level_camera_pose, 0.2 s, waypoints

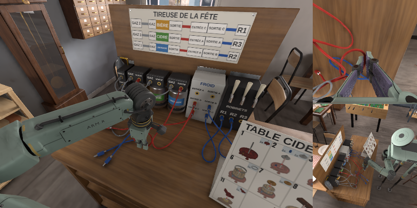R -53 468 323, -3 100 8, -30 7 -95, 5. Base. Camera 563, 0 63 78, 100 0 0
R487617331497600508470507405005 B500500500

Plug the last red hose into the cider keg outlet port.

R488603331491598516461511409000
